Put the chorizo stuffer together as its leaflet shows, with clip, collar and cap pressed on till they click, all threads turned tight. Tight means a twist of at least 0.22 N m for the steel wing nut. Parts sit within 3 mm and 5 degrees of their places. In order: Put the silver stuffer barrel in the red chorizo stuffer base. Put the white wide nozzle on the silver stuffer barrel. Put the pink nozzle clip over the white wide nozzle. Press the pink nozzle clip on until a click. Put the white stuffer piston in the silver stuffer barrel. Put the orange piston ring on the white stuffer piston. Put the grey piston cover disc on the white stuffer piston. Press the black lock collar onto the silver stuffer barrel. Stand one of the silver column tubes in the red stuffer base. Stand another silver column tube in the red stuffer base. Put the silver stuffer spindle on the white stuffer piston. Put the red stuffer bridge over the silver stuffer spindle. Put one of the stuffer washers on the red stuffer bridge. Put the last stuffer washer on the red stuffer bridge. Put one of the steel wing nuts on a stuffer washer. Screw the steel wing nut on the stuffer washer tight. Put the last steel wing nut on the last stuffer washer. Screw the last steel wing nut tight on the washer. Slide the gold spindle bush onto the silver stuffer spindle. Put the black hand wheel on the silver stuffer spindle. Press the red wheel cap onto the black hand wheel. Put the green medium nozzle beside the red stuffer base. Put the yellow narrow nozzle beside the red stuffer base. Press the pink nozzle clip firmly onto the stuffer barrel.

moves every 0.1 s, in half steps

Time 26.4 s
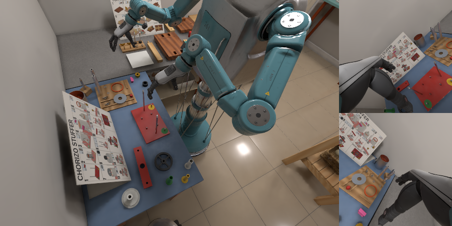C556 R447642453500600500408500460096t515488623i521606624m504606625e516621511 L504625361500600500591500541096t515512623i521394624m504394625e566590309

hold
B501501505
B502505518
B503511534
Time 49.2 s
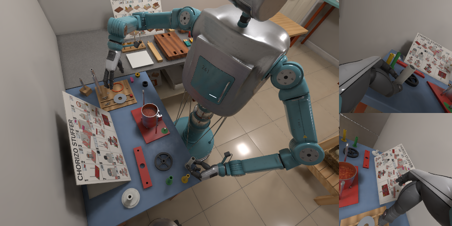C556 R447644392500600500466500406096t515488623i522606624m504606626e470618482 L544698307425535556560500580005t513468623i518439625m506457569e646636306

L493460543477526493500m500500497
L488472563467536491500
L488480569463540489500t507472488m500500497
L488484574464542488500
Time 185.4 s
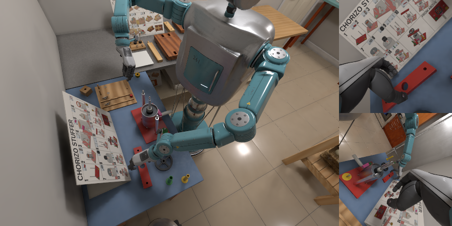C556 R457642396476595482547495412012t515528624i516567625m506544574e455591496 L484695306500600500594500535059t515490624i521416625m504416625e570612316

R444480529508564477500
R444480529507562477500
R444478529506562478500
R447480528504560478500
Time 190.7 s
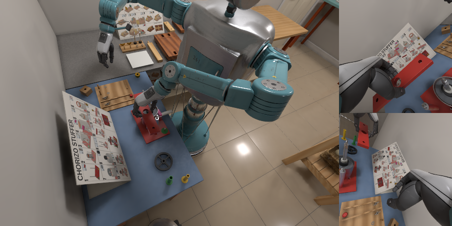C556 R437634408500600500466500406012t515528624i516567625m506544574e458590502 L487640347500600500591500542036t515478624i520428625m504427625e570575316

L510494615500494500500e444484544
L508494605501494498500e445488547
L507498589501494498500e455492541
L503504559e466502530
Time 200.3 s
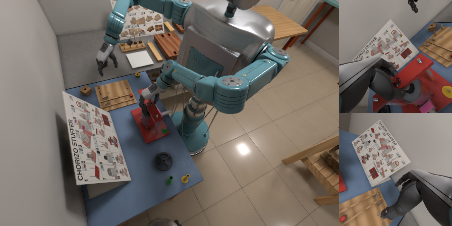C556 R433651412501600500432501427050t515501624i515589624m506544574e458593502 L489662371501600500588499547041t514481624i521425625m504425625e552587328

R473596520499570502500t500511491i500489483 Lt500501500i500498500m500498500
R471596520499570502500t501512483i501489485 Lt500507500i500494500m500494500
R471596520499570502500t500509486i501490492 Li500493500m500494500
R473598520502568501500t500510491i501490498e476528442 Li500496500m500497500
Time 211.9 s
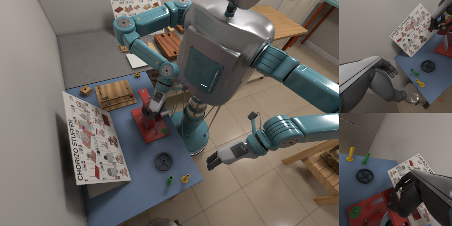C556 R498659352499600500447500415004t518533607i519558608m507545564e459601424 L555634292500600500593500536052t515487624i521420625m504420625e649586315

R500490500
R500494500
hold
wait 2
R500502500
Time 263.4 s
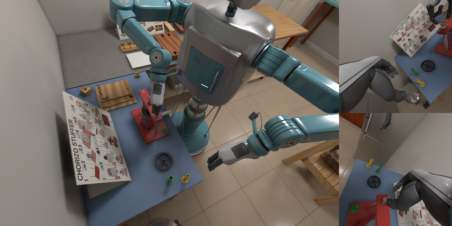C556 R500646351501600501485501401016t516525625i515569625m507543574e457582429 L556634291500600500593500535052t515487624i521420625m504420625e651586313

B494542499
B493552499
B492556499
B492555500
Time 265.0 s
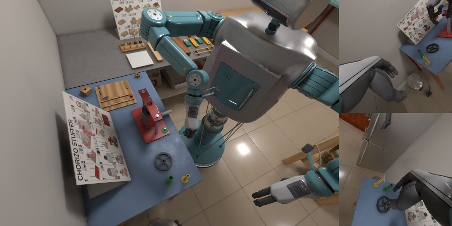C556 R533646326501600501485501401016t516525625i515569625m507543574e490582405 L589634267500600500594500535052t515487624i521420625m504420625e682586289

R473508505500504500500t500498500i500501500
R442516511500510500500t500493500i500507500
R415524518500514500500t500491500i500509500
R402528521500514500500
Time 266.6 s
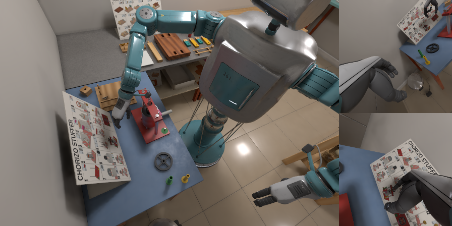C556 R458668348501600500445500417030t515516625i515578625m507543574e482594436 L589634267500600500594500535052t515487624i521420625m504420625e683586289

R423532575500518500500e501508540
R429532582502518501500
R435530587501518503500
R442530592500518500500
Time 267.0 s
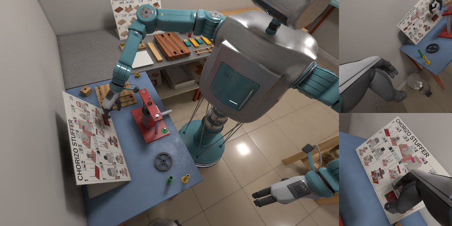C556 R443675365500600500434500425030t515516625i515578625m507543574e482597445 L589634267500600500594500535052t515487624i521420625m504420625e682586289

R443530595500518500500
R445530594500518500500e508504544
R445530594500516500500
R444528593499516502500
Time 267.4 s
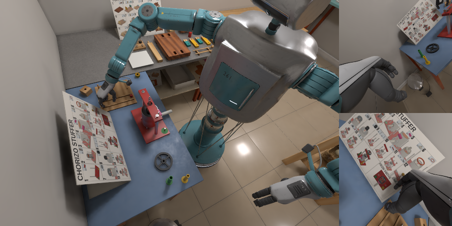C556 R431681384501600500425501433030t515516625i515578625m507543574e484598454 L589634267500600500594500535052t515487624i521420625m504420625e682586289

R445530596499518502500
R446528592500518500500
R451526583502516501500
R460524567502512501500
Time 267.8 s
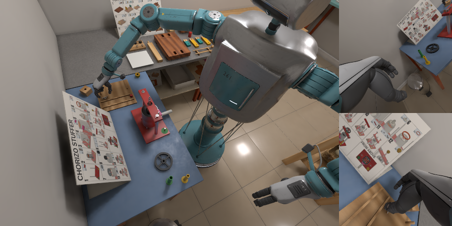C556 R420687403500600500418500443030t515516625i515578625m507543574e485602459 L589634267500600500594500535052t515487624i521420625m504420625e682586289

R475524544
R488522521500504500500
R495518506
R498512499
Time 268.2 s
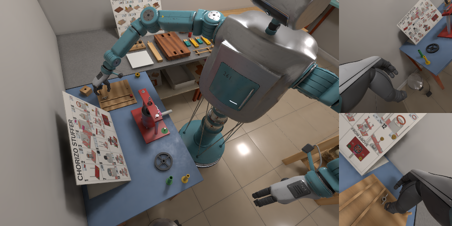C556 R416692410500600500416500446030t515516625i515578625m507543574e485605458 L589634267500600500594500535052t515487624i521420625m504420625e682586289

R501508498
hold
R500500500
hold
hold
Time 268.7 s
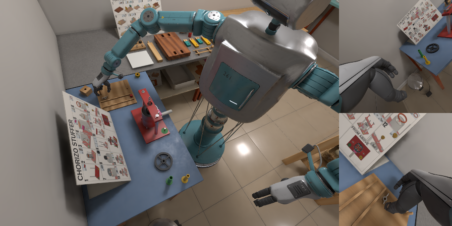C556 R416693409500600500416500446030t515516625i515578625m507543574e485605458 L589634267500600500594500535052t515487624i521420625m504420625e682586289

R500522500500498500500
R500544500499496502500
R500550500499496502500
R498538499
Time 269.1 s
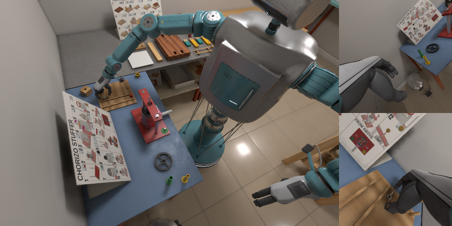C556 R416700409500600500417500444030t515516625i515578625m507543574e486610455 L589634267500600500594500535052t515487624i521420625m504420625e682586289

R499524502500498500500
R500514500
hold
R500502500
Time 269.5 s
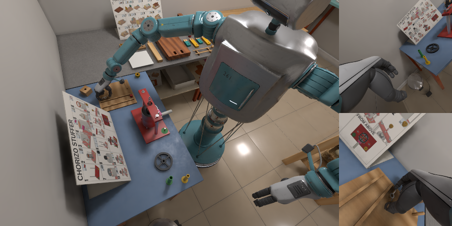C556 R416703409500600500417500444030t515516625i515578625m507543574e486614453 L589634267500600500594500535052t515487624i521420625m504420625e682586289

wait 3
Rt500506500i500494500
Rt500512500i500489500
Rt500512500i500488500
Rt500504499i500496499
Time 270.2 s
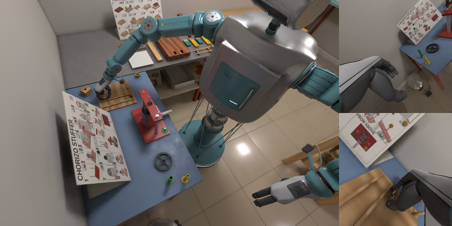C556 R416703409500600500417500444019t515523625i515571626m507543574e486614454 L589634267500600500594500535052t515487624i521420625m504420625e682586289

Rt500508498i501491498m500500497
Rt501514496i502486496
R500488500t501515496i502486496m500500497
R501466498500498500500t501516496i502484496m500500497e491466509
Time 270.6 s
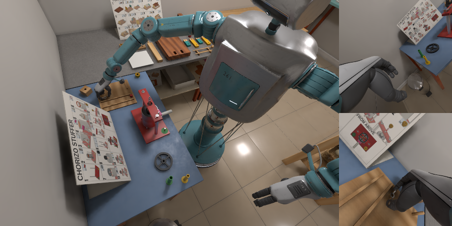C556 R416703409500600500417500444018t515524624i515570625m507544572e486613454 L589634267500600500594500535052t515487624i521420625m504420625e682586289

R508440497500490500500m500500497e495450529
R523418493500478500500m500500497
R536404490500466500500m500500497
R539396487500460500500
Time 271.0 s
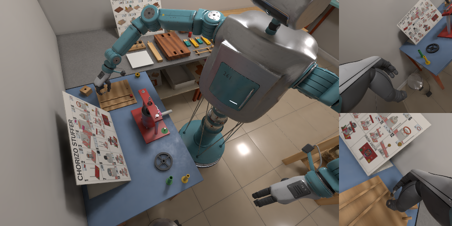C556 R420687408499600500426499432018t515524624i515570625m507544568e487602463 L589634267500600500594500535052t515487624i521420625m504420625e682586289

R542392486501456498500m500500497
R542392484501456498500
R545400483499454497500m500500497
R550416483499450497500
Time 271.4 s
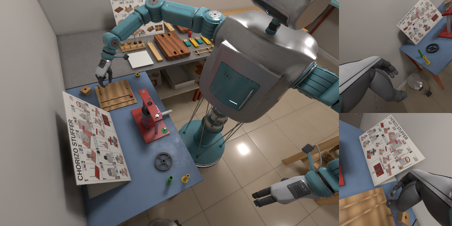C556 R429665405499600500451500413018t515524624i515570625m507544564e490596473 L589634267500600500594500535052t515487624i521420625m504420625e682586289

R552436482501444498500
R554458483500444500500m500501499
R555474481498444499500
R554484483499444497500
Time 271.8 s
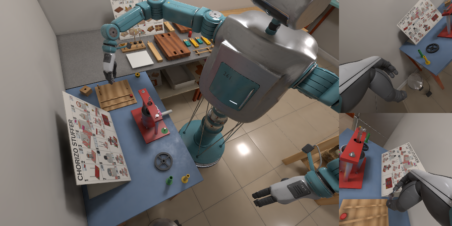C556 R440655402499600500488500401018t515524624i515570625m507544563e491595475 L589634267500600500594500535052t515487624i521420625m504420625e682586289

R553488481501442498500
R553488481501444498500e491492482
R555488481501444498500
R554486483500444500500
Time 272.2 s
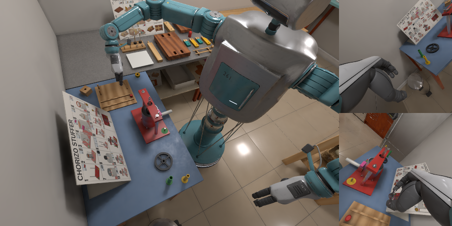C556 R451652398499600500528500404018t515524624i515570625m507545563e489594471 L589634267500600500594500535052t515487624i521420625m504420625e682586289

R554490483501444498500
R552492482501446498500
R552494482501446498500
R554494483500446500500
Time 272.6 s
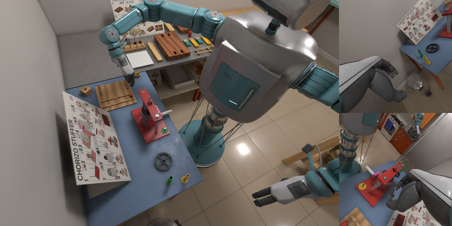C556 R463651395500600500564500423018t515524624i515570625m507545563e487594466 L589634267500600500594500535052t515487624i521420625m504420625e682586289

R554496483500446500500
R554498483501444498500
R550498483501448498500
R544500485501454498500e492494470
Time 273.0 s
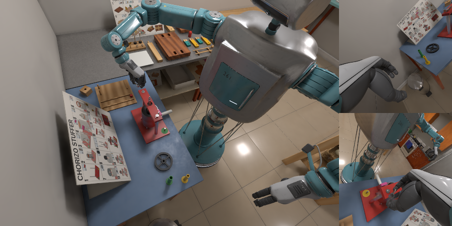C556 R473650392500600500586500450018t515524624i515570625m507545563e485595460 L589634267500600500594500535052t515487624i521420625m504420625e682586289

R534504489500466500500
R521508492500478500500
R511512496501488498500
R505510498
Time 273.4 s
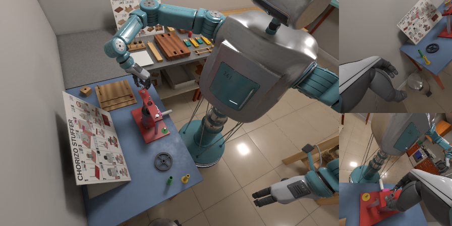C556 R479651389500600500596500471018t515524624i515570625m507545563e484594456 L589634267500600500594500535052t515487624i521420625m504420625e682585289

R500508500
hold
hold
hold
R500502500
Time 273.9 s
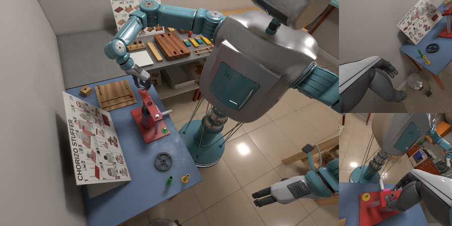C556 R479652389501600500596499471018t515524624i515570625m507545563e484595455 L589634267500600500594500535052t515487624i521420625m504420625e682585289

R500504500
R500506500
R500506500
R500506500
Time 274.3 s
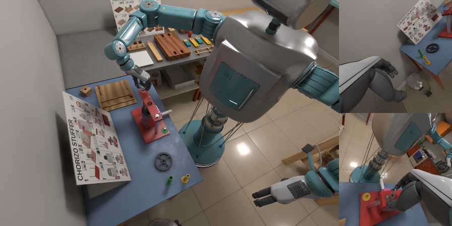C556 R479654389501600500596499471018t515524624i515570625m507545563e484595455 L589634267500600500594500535052t515487624i521420625m504420625e682585289

R500506500
R500504500
R500504500
R500504500
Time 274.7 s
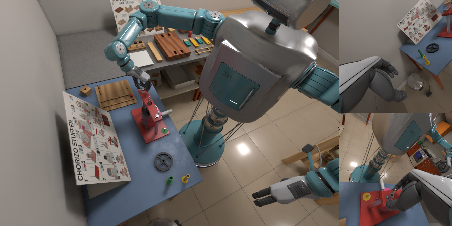C556 R479655389501600500596499471018t515524624i515570625m507545563e484596455 L589634267500600500594500535052t515487624i521420625m504420625e682585289

R500506500
R500506500
R500508500
R500506500
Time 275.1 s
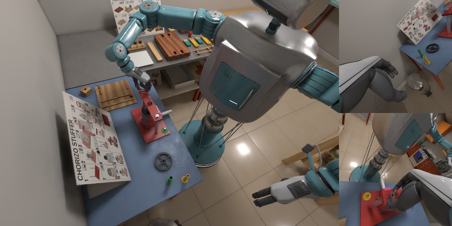C556 R479656389501600500596499471018t515524624i515570625m507545563e484596455 L589634267500600500594500535052t515487624i521420625m504420625e682585289

hold
hold
R500502500499500502500t501508498i501492498
Rt500501500i500499500
R500500500t500499500i500501500
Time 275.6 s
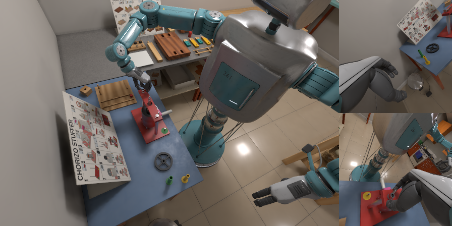C556 R479656389500600500596500471020t515523624i515571625m507545563e484596455 L589634267500600500594500535052t515487624i521420625m504420625e682585289

R498500499t500499500i500502500
R490502489t500498500i500502500
R481502480t500497500i500502500
R473500483t500495500i500504500m500499504
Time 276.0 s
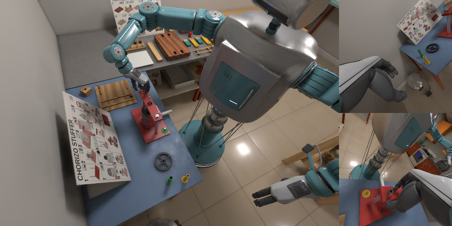C556 R476656387500600500596500471024t515520624i515574625m507545563e483596453 L589634267500600500594500535052t515487624i521420625m504420625e682585289

R470500493i500503500m500498507
R473500501m500499509
R477500507
R487500505m499501504
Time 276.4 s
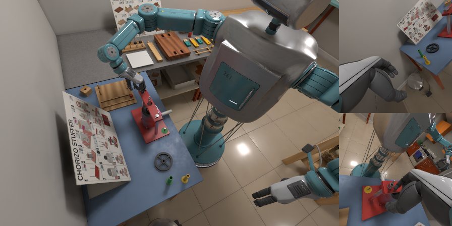C556 R471656387500600500596500471027t515517624i515576625m507543572e483597449 L589634267500600500594500535052t515487624i521420625m504420625e682585289

hold
Rm500500502
hold
hold
R488500508
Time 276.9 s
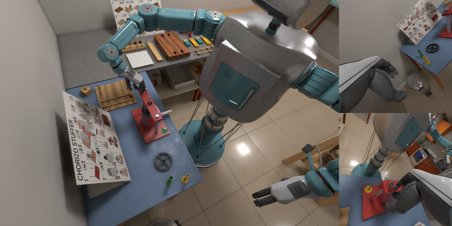C556 R471656387500600500596500471028t515517624i515576625m506543574e483597449 L589634267500600500594500535052t515487624i521420625m504420625e682585289

R477500516
R481500527
R492500532
R505500531
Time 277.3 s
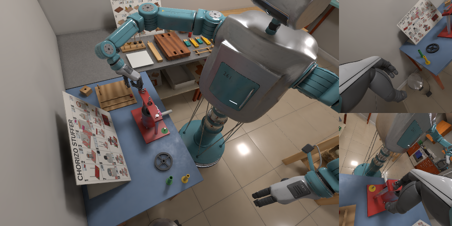C556 R468656392500600499596500471028t515517624i514577625m506543574e483597451 L589634267500600500594500535052t515487624i521420625m504420625e682586289

R515502529
R525502523
R533502513i502498500e504492524
R536502499
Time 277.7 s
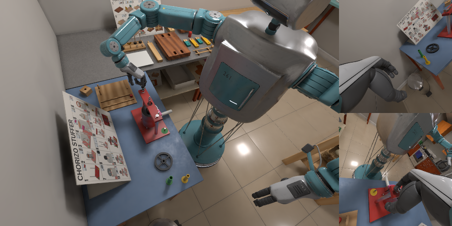C556 R472656396500600499596500470027t515517624i515574625m506543574e484596458 L589634267500600500594500535052t515487624i521420625m504420625e682586289

R531502486i501502500
R523502475i501504501
R511502467
R498502466i500505501
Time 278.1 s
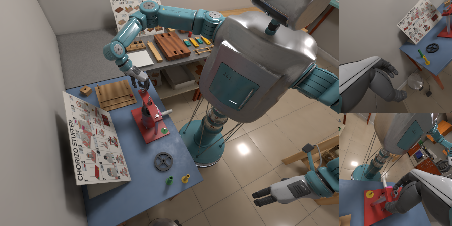C556 R476657391500600500596500471027t515517624i517575626m506543574e484596456 L589634267500600500594500535052t515487624i521420625m504420625e682586289

R486500469i499504500
R475500477
R468500488
R467500500i498499499
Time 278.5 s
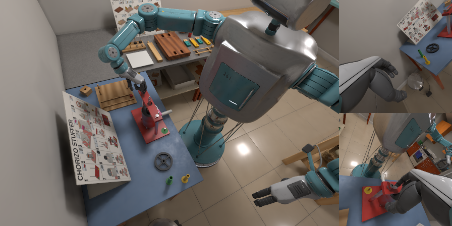C556 R471657387500600500596500471030t515517624i516581626m506543574e483597450 L589634267500600500594500535052t515487624i521420625m504420625e683586289

R470500513i498497499
R478500523i499495500
R486500531i500493500
R499500535i501492500
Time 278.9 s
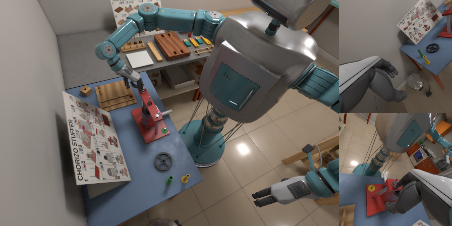C556 R468656391500600499596500471030t515517624i513580625m506543574e483597451 L589634267500600500594500535052t515487624i521420625m504420625e683586289

R511502534i501492500
R522502528i502493500
R531504519
R535504505i502498500e506492520
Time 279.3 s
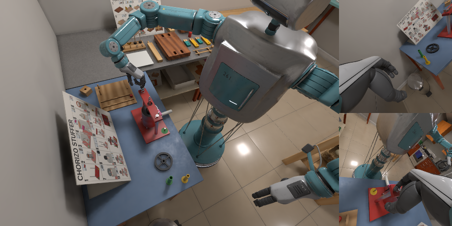C556 R472656396500600499596500470025t515517624i515571625m506543574e484597457 L589634267500600500594500535052t515487624i521420625m504420625e682586289

R533504491i501501500
R525504479i501504500
R518504471i500506500
R504502467i500507501
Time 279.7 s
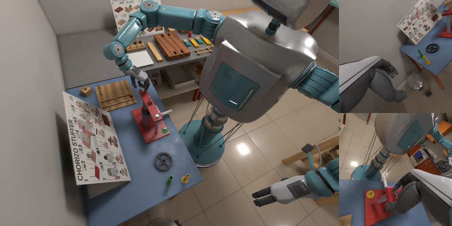C556 R476657392500600500596500471026t515517624i517572625m506543574e484596456 L589634267500600500594500535052t515487624i521420625m504420625e682586289

R491500467i499507501
R480500473i499506501
R471500482i498504500
R469500496i498500500
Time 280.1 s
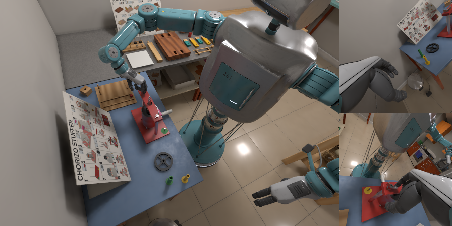C556 R472657387500600500596500471030t515517624i516581626m506543574e483597450 L589634267500600500594500535052t515487624i521420625m504420625e683586289

R469500510
R476502520i499496499
R483502527i500494499
R496502533i501492499
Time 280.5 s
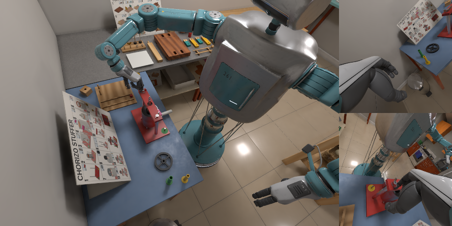C556 R468657390500600499596500471031t515517624i513582625m506543574e483597450 L589634267500600500594500535052t515487624i521420625m504420625e683586289

R508500535i501492500
R520500529i502493500
R527502522i502494500
R533504509i502497500
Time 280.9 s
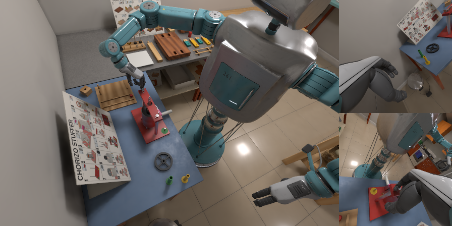C556 R471657396500600499595500470025t515517624i515571625m506543574e484597457 L589634267500600500594500535052t515487624i521420625m504420625e682586289

R535504496e503492512
R528504482i501503501
R521504474i501505501
R509502467i500507501
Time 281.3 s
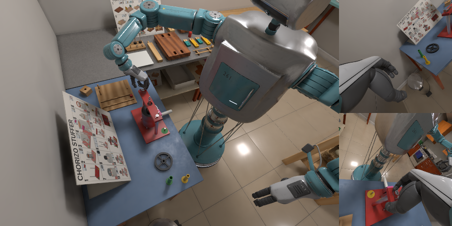C556 R476657392500600500596500471025t515517624i517572625m506543574e484596457 L589634267500600500594500535052t515487624i521420625m504420625e682586289

R496500465i499507500
R483500470i498506500
R475500477i498504500
R469500490
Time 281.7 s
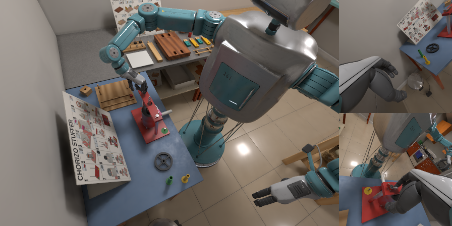C556 R472657387500600500596500471030t515517624i515581626m506543574e483597450 L589634267500600500594500535052t515487624i521420625m504420625e683586289

R469500505i499498500
R472500518
R479502526i499495500
R492502532i500493499
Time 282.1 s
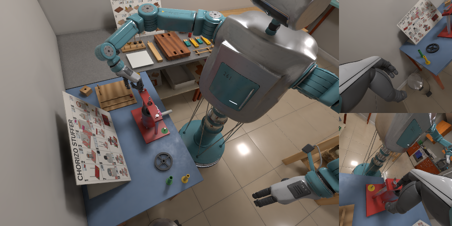C556 R468657390500600499596500471031t515517624i513582626m506543574e483597450 L589634267500600500594500535052t515487624i521420625m504420625e683586289

R505502533i501492499
R516502532i502492500
R526502525i502493500
R533502513i502495500
